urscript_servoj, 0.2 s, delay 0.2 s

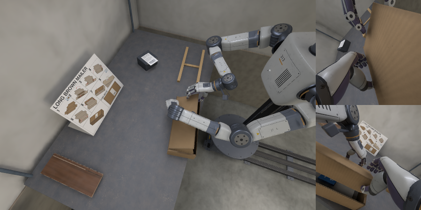R joints 64 20 -85 117 10 -102 99, 524 0 144, 34 6 -94, 92 -22 32, 58, tips 15 11 124, 21 84 125, 4 84 125, -13 84 121, -27 86 109. L joints 58 10 -42 52 75 -81 -78, 653 41 66, 13 -3 -99, 17 99 -1, 58, tips 15 -10 124, 21 -84 125, 4 -83 125, -13 -84 122, -27 -86 109. Torso joints 698. Base. Camera 757 527 982, -1 -50 -86, -100 4 0
servoj([1.1254, 0.3507, -1.4782, 2.0397, 0.1790, -1.7824, 1.7197]) # right
rq_move(100) # right
set_thumb([0.015, 0.011, 0.124]) # right
set_index([0.021, 0.084, 0.125]) # right
set_middle([0.004, 0.084, 0.125]) # right
set_ring([-0.013, 0.084, 0.121]) # right
set_little([-0.027, 0.086, 0.109]) # right
servoj([1.0152, 0.1723, -0.7339, 0.9068, 1.3027, -1.4107, -1.3631]) # left
rq_move(101) # left
set_thumb([0.015, -0.010, 0.124]) # left
set_index([0.021, -0.084, 0.125]) # left
set_middle([0.004, -0.083, 0.125]) # left
set_ring([-0.013, -0.084, 0.122]) # left
set_little([-0.027, -0.086, 0.109]) # left
set_torso([0.698])
set_base([0.000, 0.000, 0.0000])

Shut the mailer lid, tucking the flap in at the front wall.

servoj([1.1209, 0.3511, -1.4803, 2.0272, 0.1747, -1.7761, 1.7220]) # right
rq_move(142) # right
set_thumb([0.015, 0.021, 0.124]) # right
servoj([1.0150, 0.1719, -0.7346, 0.9057, 1.3028, -1.4112, -1.3655]) # left
rq_move(95) # left
set_thumb([0.017, -0.008, 0.125]) # left
set_index([0.022, -0.084, 0.125]) # left
set_base([0.000, 0.000, -0.0003])
